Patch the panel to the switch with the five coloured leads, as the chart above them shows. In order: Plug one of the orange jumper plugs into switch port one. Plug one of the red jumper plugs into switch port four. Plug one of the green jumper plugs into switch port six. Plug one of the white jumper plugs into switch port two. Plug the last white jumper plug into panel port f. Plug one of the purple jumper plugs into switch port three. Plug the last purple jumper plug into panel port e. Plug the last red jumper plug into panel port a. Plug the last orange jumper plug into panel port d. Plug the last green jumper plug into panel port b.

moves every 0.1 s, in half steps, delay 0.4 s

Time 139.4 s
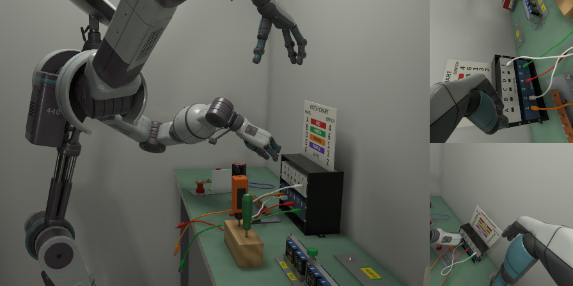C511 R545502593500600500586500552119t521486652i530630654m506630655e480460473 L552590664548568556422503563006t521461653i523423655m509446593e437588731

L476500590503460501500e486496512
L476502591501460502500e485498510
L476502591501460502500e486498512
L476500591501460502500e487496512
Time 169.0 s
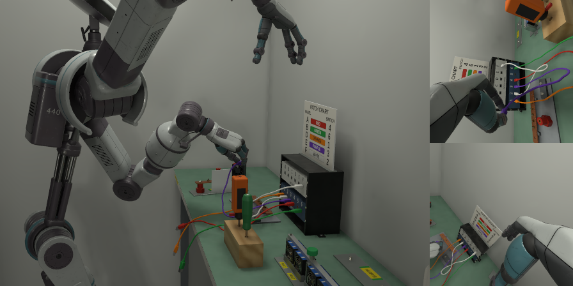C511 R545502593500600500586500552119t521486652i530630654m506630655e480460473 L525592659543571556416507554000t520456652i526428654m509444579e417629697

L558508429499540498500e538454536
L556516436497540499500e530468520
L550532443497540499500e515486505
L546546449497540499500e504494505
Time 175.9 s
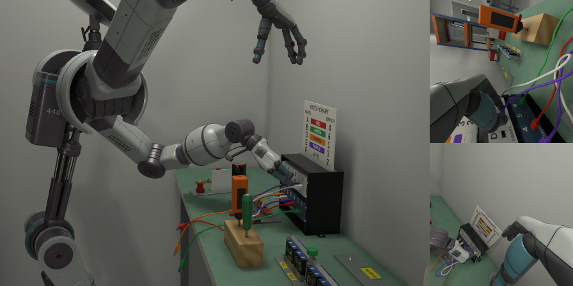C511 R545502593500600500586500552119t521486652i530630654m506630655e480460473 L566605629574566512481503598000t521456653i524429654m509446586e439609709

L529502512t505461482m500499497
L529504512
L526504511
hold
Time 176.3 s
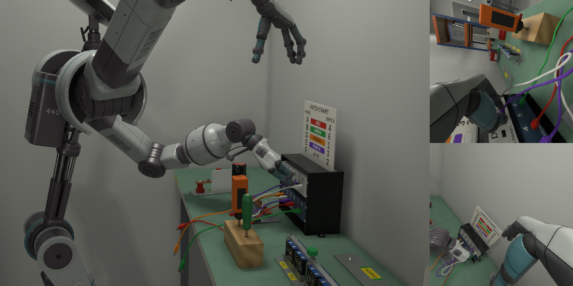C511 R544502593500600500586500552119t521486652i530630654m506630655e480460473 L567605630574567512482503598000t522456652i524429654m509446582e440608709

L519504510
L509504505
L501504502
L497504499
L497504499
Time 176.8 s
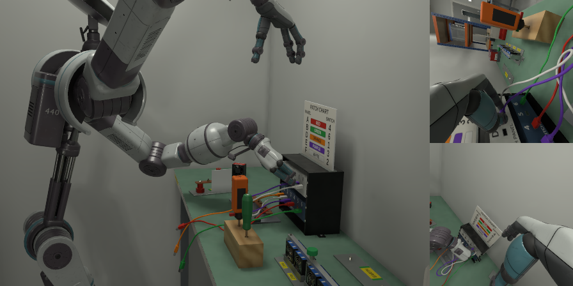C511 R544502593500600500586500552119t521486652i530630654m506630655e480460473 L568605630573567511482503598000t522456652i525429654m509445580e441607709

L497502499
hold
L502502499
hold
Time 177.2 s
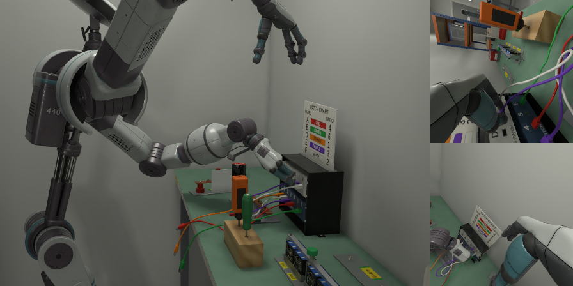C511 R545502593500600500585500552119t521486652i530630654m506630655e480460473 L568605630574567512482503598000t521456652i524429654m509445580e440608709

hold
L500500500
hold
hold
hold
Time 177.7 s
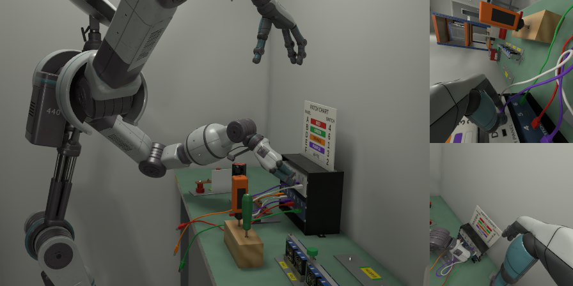C511 R545502593500600500586500552119t521486652i530630654m506630655e480460473 L568605630574567512481503598000t521456652i524429654m509445580e440608709

Lt504471489i505527488m500500499
Lt501491497i501508497m500500499
Lt500501500i500499500m500500501
Lm500500501
hold
Lt500500499i500499500
Lt500502500i499497500
Lt500502500
L500498500t500502500i499497500
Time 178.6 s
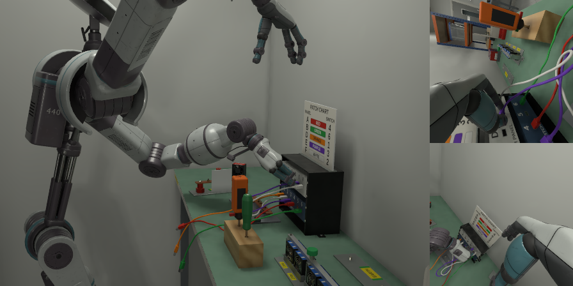C511 R545502593500600500586500552119t521486652i530630654m506630655e480460473 L568605630574566512482503598002t521459653i524427654m509445580e440608709

L497492499498496501500i499497500
L494480496499492503500i499497500
L485466495499488503500i500497500
L478454500497484503500i500499500m500500502
L470452512495478504500t501500500m500499505
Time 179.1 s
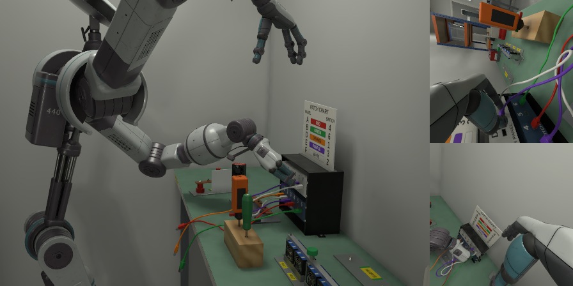C511 R545502594500600500586500552119t521486652i530630654m506630655e480460473 L567605630574567512482503598004t520460653i524426654m509445580e440608709

L466450522495474504500t501500501m500500506
L460454535494470507500i500500501
L458458545492466507500m500503506e493492520
L456462552492464507500m499501506e491480536
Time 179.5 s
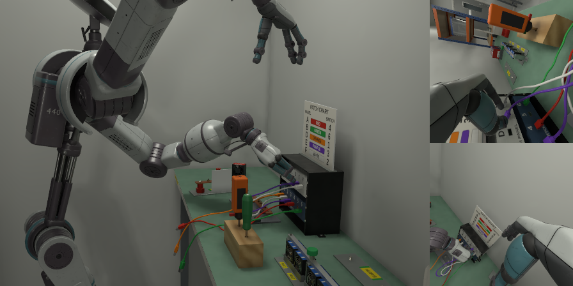C511 R545502593500600500586500552119t521486652i530630654m506630655e480460473 L565599630571568516474504597006t520461652i524423654m509445580e441608708

L458468556493464505500m499501505e489486530
L459476560491464506500
L460488561491464506500m500499502
L462492565491464504500
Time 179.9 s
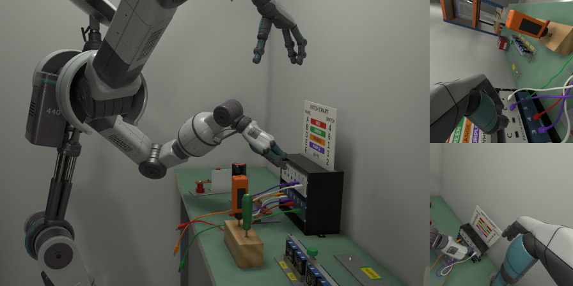C511 R545502593500600500585500552119t521486652i530630654m506630655e480460473 L556590636564572526455507589006t521461653i524423655m509445587e440608709

L462496567491464504500
L461500570491464504500
L464500571493464503500
L463502569493464503500
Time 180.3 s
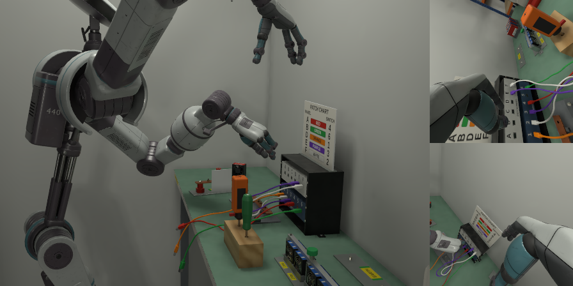C511 R545502593500600500585500552119t521486652i530630654m506630655e480461473 L547585649554576537434511575006t521461653i524423655m508446592e436608714

L463502569490462502500
L464502571490462502500
L462502571491464499500
L462500571493464499500
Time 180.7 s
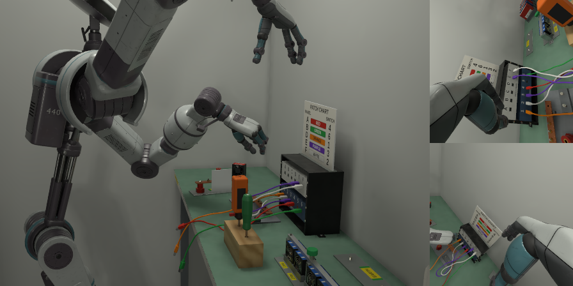C511 R545502593500600500585500552119t521486652i530630654m506630655e480461473 L539584663543580543418514555006t521461653i524423655m508445593e429611716

L462502571493464499500
L464502571491464499500
L463502569490464497500
L466502565492466497500
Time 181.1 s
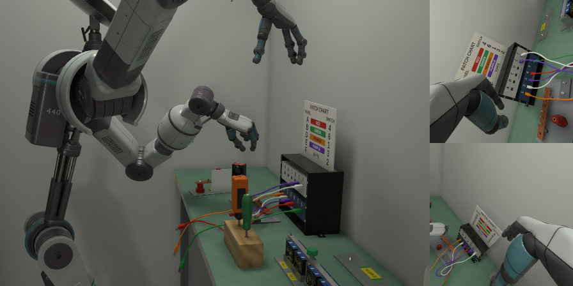C511 R545502593500600500586500552119t521486652i530630654m506630655e480461473 L531585677531583546407517532006t521461653i524423655m508445593e423614717

L469502558495470498500
L477502544496478500500
L484500530498486501500
L493500516500492500500
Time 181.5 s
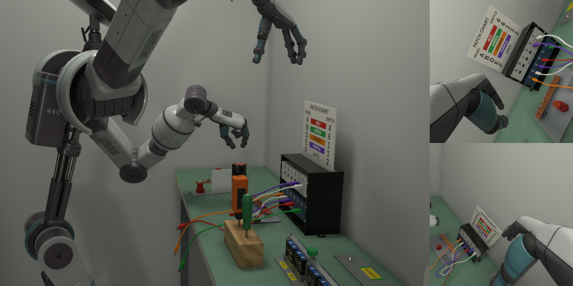C511 R545502593500600500585500552119t521486652i530630654m506630655e480461473 L522585691521586546402520506006t521461653i524423655m508445593e416617718

hold
hold
hold
hold
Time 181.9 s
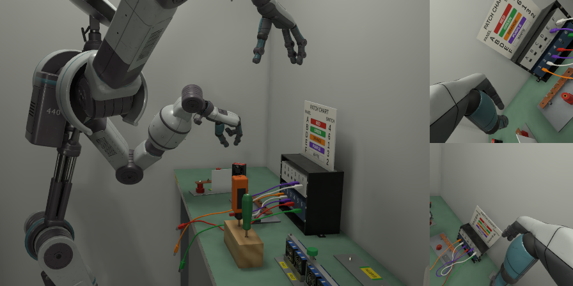C511 R545502593500600500586500552119t521486652i530630654m506630655e480461473 L517585701515588545403522489006t521461653i524423655m508445593e412618718

B499499501
B497496502
B493492504
B489487507
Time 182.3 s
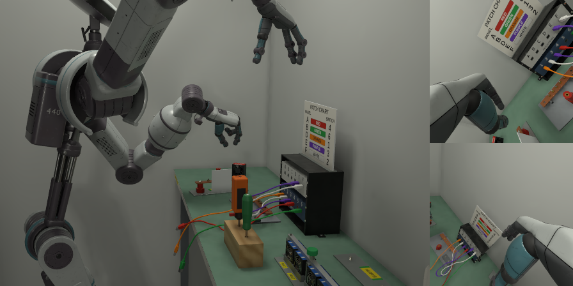C511 R545502593500600500586500552119t521486652i530630654m506630655e480460473 L517585701514588546403522488006t521461653i524423655m508445593e412618718

L498498494500500500500 B486482510
B483478512
B480474513
B477471515
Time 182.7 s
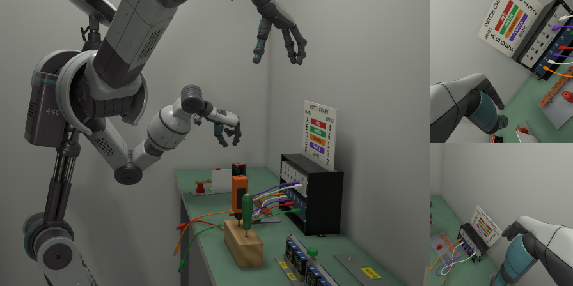C511 R545502593500600499585501552119t521486652i530630654m506630655e480460472 L515585700514588546403522487006t521461653i524423655m508445593e411618717

B475468517
B472466518
B470463519
B469461521
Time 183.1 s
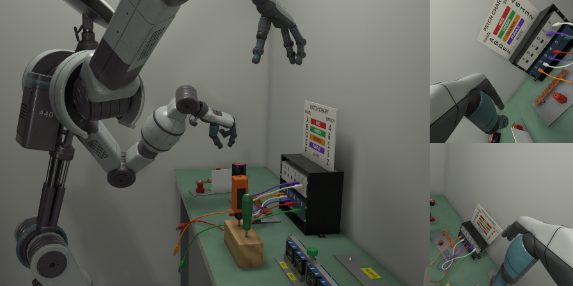C511 R544502586500600499583501555119t521486652i530630654m506630655e483460464 L510585692512588546404522484006t521461653i524423655m508445593e406618707

B469459522
B468459522
B467458522
B467459522
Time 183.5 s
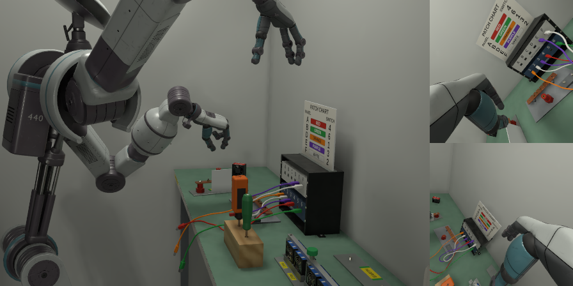C511 R542502575500600499580501560119t521486652i530630654m506630655e487460451 L503585680510588547405522479006t521461653i524423655m508445593e398618690

B468459522
B469460521
B470461520
B471464519
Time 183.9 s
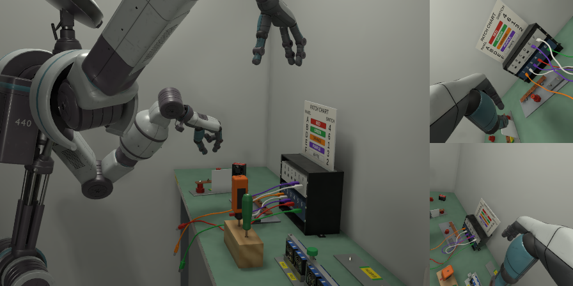C511 R541502563500600499576501565119t521486652i530630654m506630655e494460436 L495585665507588547406522473006t521461653i524423655m508445593e390618668

B473467518
B475469516
B478472515
B481476513
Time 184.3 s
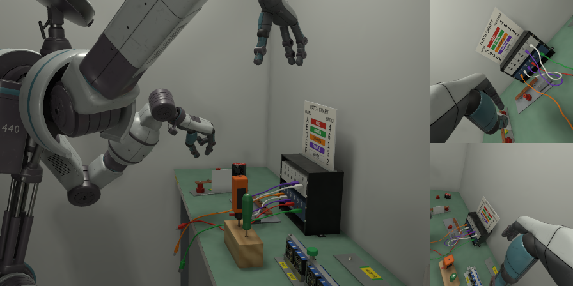C511 R540502551500600500572500569119t521486652i530630654m506630655e501460422 L489585650504588548408522468006t521461653i524423655m508445593e384618647

B484480511
L501502504 B487484508
B491489506
B494493504
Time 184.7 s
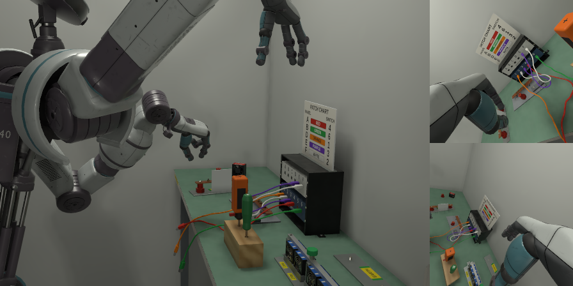C511 R540502542500600500569500572119t521486652i530630654m506630655e507460410 L484585639502588548410522463006t521461653i524423655m508445593e380618630

hold
hold
hold
hold
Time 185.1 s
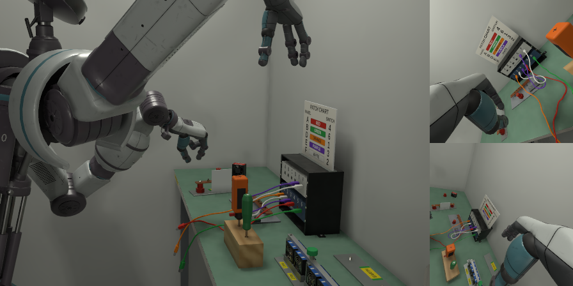C511 R541502537500600500568500574119t521486652i530630654m506630655e511460405 L483585633501588548410522461006t521461653i524423655m508445593e378618621

hold
hold
L497508499499496498500t500501500i499499500
L494518500499490496500t500503500i499497500
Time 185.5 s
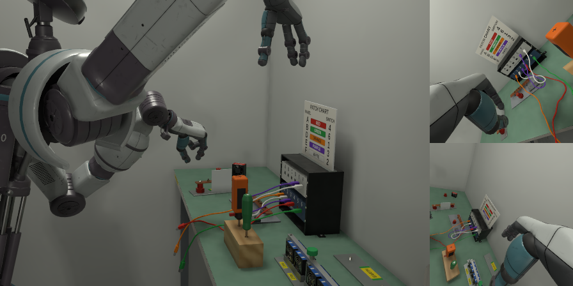C511 R540502538500600500567500574119t521486652i530630654m506630655e511461404 L483585633501588548410522461006t521461653i524423655m508445593e378618620

L488532503500482494500
L484540504499474492500
L480550504499468492500
L478554505498466490500
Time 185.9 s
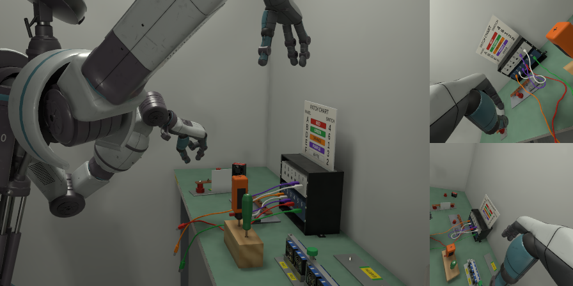C511 R541502538500600500567500574119t521486652i530630654m506630655e511460404 L482586633500588548411522460007t521461653i523423655m508445593e377618620

L478556505498466490500
L478558505498466490500
L478556505500464489500e482526460
L478558505500464489500
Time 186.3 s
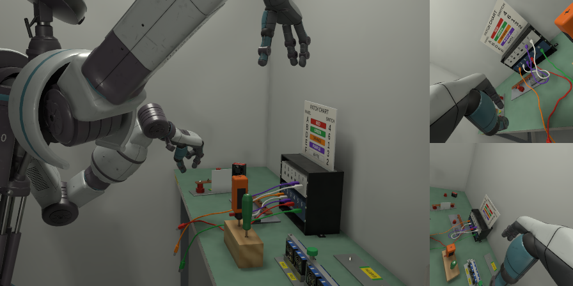C511 R540502538500600500567500574119t521486652i530630654m506630655e512461404 L479595634497589546422526444011t521464653i523420655m508445593e374624614

L478558505498464490500
L477558503498466490500
L478556505499466492500
L480556504499466492500e501536422
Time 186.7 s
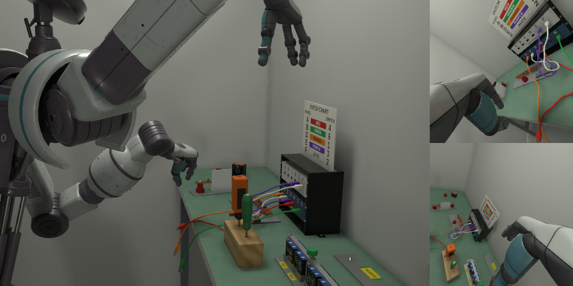C511 R540502538500600500567500574119t521486652i530630654m506630655e512461404 L474606635493590544440531426011t521464653i523420655m508445593e369630605

L481556506498466490500e505534416
L482556503499468492500
L490552506501474493500
L496554506500480496500
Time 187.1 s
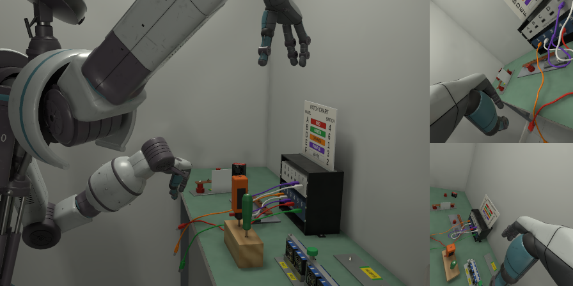C511 R540502538500600500567500574119t521486652i530630654m506630655e512461404 L469618636489591540462533414011t521464653i523420655m508445593e366635595

L505552507500488496500
L509548507501492497500
L511544506e497502497
L510538504500496500500e493496516
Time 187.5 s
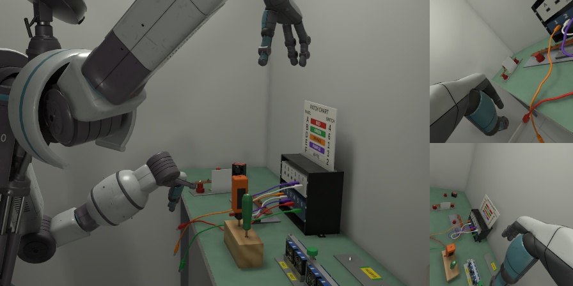C511 R541502538500600500567500574119t521486652i530630654m506630655e511460404 L466629636487592537483534408011t521464653i523420655m508445593e367641582

L509528505e494494517
L506520504e496498506
L503512501499500498500e497502499
hold
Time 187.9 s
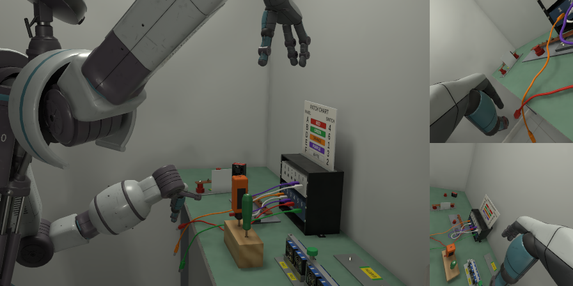C511 R541502538500600500567500574119t521486652i530630654m506630655e511460404 L468639638487592536488535407011t521464653i523420655m508445593e367642578

hold
L500500500
hold
hold
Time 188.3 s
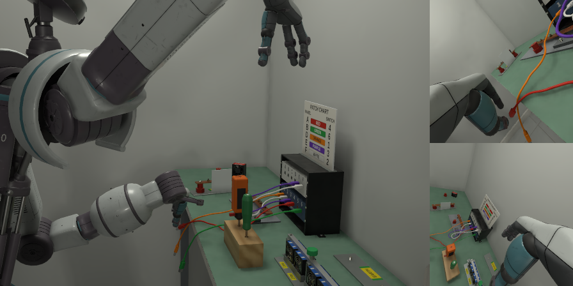C511 R541502538500600499567501574119t521486652i530630654m506630655e512460404 L469642638487592536489535407011t521464653i523420655m508445593e366642580

L505510507496502501500
L511522511491506506500
L512524513491506506500
L510520509
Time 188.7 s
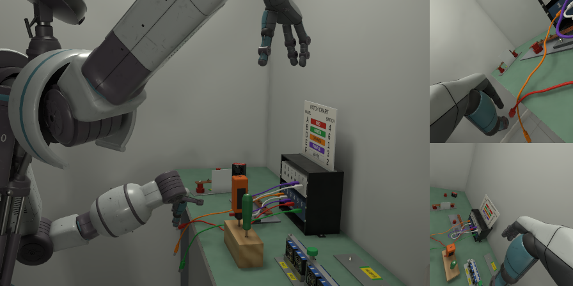C511 R540502538500600500567500574119t521486652i530630654m506630655e512461404 L469642638487592536489535407011t521464653i523420655m508445593e366642580

L509514505
L507514501
L505510502
L503508501
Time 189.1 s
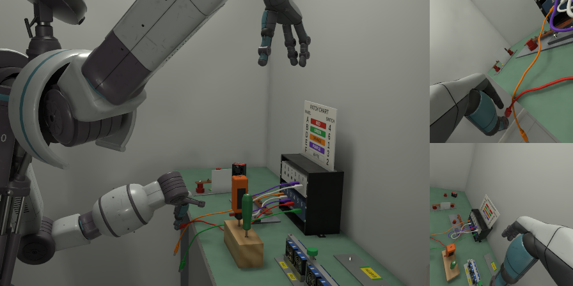C511 R541502538500600500567500574119t521486652i530630654m506630655e512461404 L471646640485594532486530406011t521464653i523420655m508445593e367641581

hold
hold
hold
L502498499t500497500i500503500
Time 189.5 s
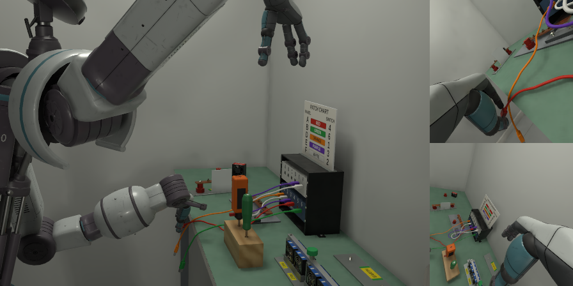C511 R540502538500600500567500574119t521486652i530630654m506630655e512461404 L472649641485594532486530406011t521464653i523420655m508445593e367641580

L503498497t500494500i501506500
Lt500494500i501506500
Lt500494500i501507500
Lt500495500i501506500
Lt500498499i500504499
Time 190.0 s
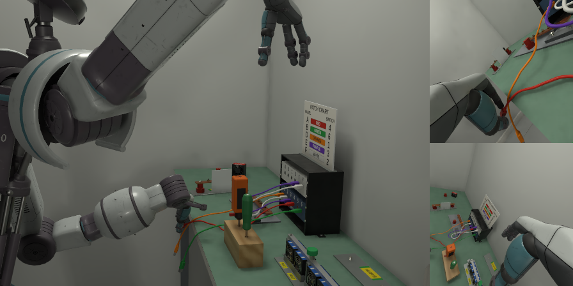C511 R540502538500600500567500574119t521486652i530630654m506630655e512461404 L472649641485594532486530406009t521463653i523421655m508445593e367641580

Lt501492497i501509496m500501497
Lt502486495i502514494m500501496
L500498500t502484495i502515495
L500494500m500500496
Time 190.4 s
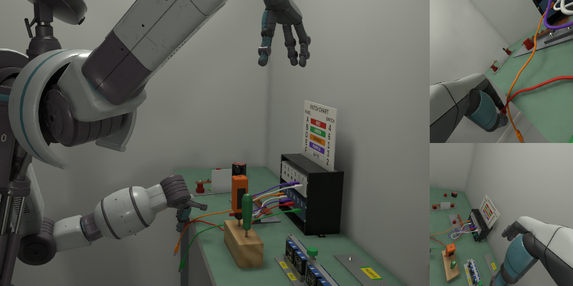C511 R541502538500600500567500574119t521486652i530630654m506630655e512461404 L472649640485594532486530406001t521458654i524427656m508445593e368641580

L500486500m500500496
L500480500m500500496
L500472500m500500496e507494512
L500468500
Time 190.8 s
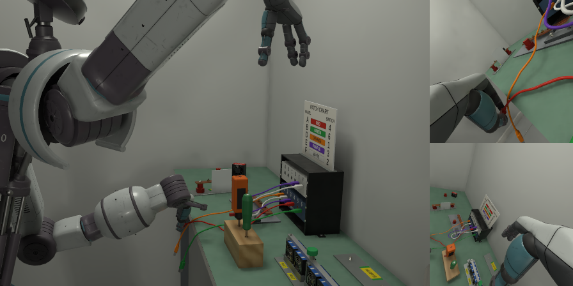C511 R541502538500600500567500574119t521486652i530630654m506630655e512461404 L472649640485594532486530406000t521457653i524428655m508446589e368641580

L501470502m500500496
L500480500498500501500
L500486500m500500497
Lm500499497
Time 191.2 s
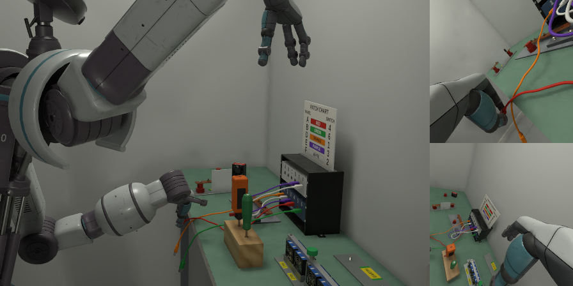C511 R541502538500600500567500574119t521486652i530630654m506630655e512461404 L472644640486594532486530406000t521457653i524428655m508446584e369641581

hold
hold
L500492500501506502500
L502482499501512502500
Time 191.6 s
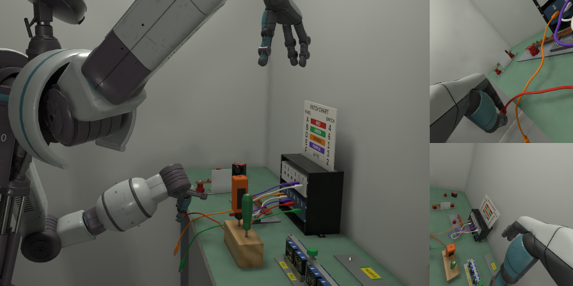C511 R541502538500600500567500574119t521486652i530630654m506630655e511460404 L472640641485594532486530406000t521457653i524428655m509446581e370640582

L503470501500522504500
L503462501499528507500
L505454502499534507500
L510454503501536508500e479482549
L513460506501538508500
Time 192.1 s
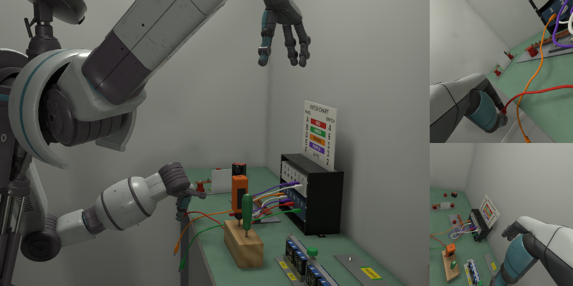C511 R541502538500600500567500574119t521486652i530630654m506630655e511460404 L473638640486593533482530406000t521457653i524428655m509445579e370640584

L518464508501538508500
L521468509501538508500
L523468510503538507500
L522470511503538507500
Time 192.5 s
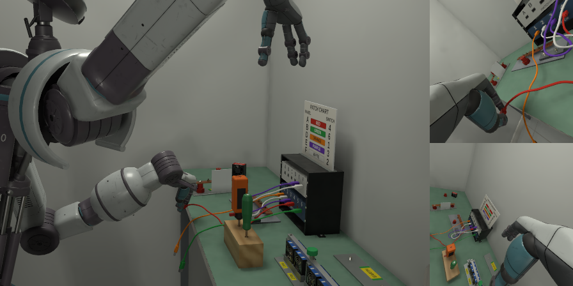C511 R540502538500600500567500574119t521486652i530630654m506630655e512460404 L474630641488593535460528413000t521457653i524428655m509445579e366637591

L522470511502538506500e482470552
L522470511502538506500
L522472511503538507500
L523472510505540507500
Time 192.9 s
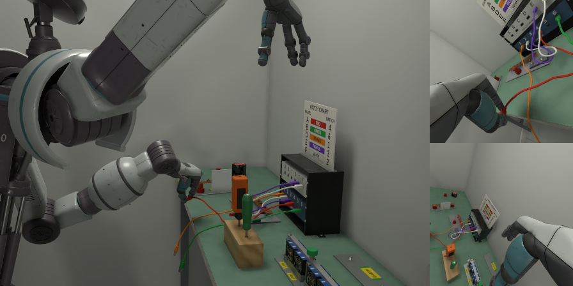C511 R541502538500600500567500574119t521486652i530630654m506630655e512461404 L478623643492591540437526427000t521457653i524428655m509445579e364633601

L522472513504540505500
L522470511506538504500
L522470513506538504500
L522472511506538504500
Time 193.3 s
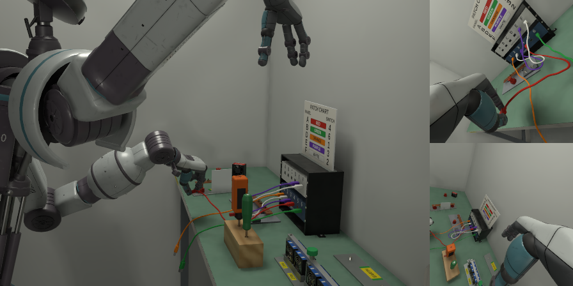C511 R540502538500600500567500574119t521486652i530630654m506630655e512461404 L483617645498590544418524447000t521457653i524428655m509445579e361626611

L522470513505538502500
L524472512505538502500
L527474513505540502500t503485496m500499500
L533478513507540501500
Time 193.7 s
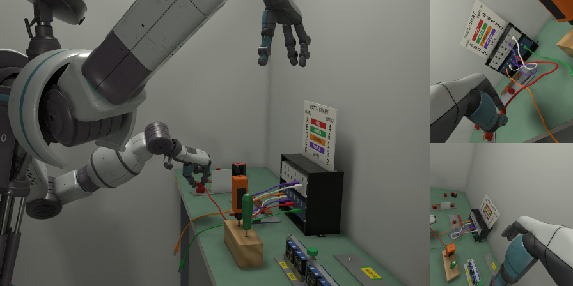C511 R540502538500600500567500574119t521486652i530630654m506630655e512461404 L488611647506588548406522472000t521457653i524428655m509445579e358619621

L536480514507538501500
L542484513508538499500
L545486514507538497500
L545486514507538497500
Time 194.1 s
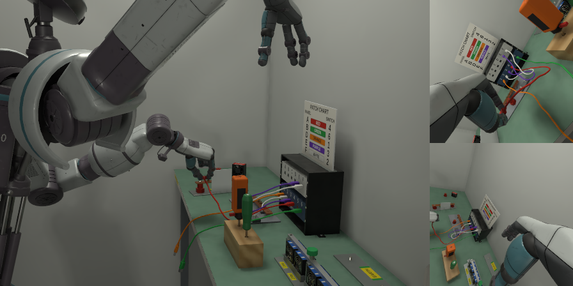C511 R540502538500600500567500574119t521486652i530630654m506630655e511461404 L493605649517586549402520499000t521457653i524428655m509445579e356611630

L545484514507540497500
L545486516507540497500
L545486516507538497500
L547486515507538497500
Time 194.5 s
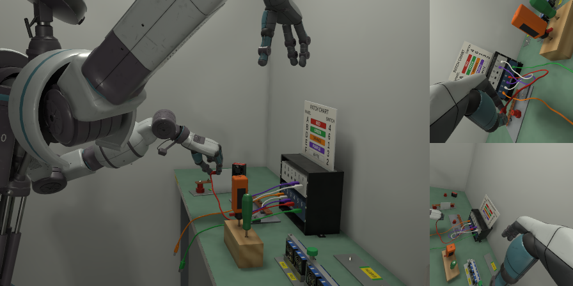C511 R541502538500600500567500574119t521486652i530630654m506630655e511460404 L502601652529583548405518526000t521457653i524428655m509444579e358603637

L547484515508538499500
L547486515508538499500
L547486515507538497500
L551492514507538497500
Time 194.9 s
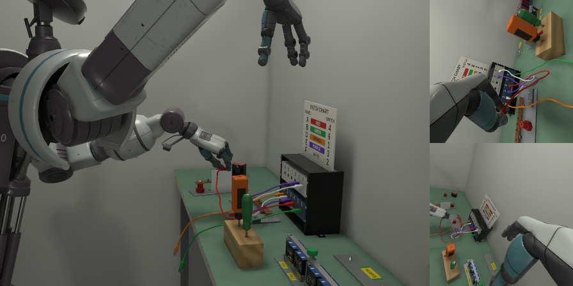C511 R540502538500600499567500574119t521486652i530630654m506630655e511460404 L511598654543579543416517552000t521457653i524428655m509444579e362595643

L556496516509538496500
L565506517509538496500
L572516518507538495500
L576524517507534495500
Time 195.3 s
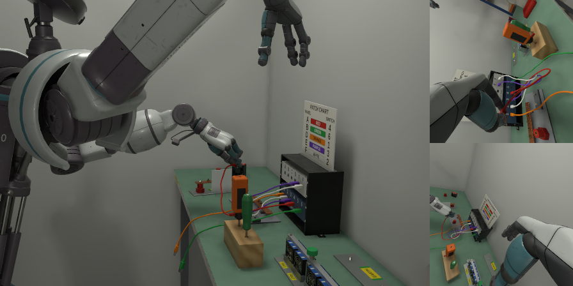C511 R541502538500600499567500574119t521486652i530630654m506630655e511460404 L521595657554576535433514573000t521457653i524428655m509444579e371589646

L574526518507528495500
L566526514505520496500
L556526512504514499500
L544522508
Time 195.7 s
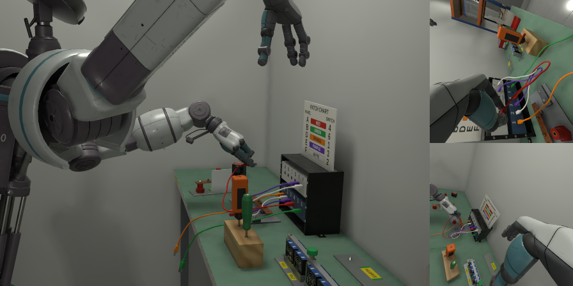C511 R540502538500600499567500574119t521486652i530630654m506630655e511460404 L534596660564573523456511589000t521457653i524428655m509444579e387586645

L537518507502502499500
L526514505
L519510503
hold
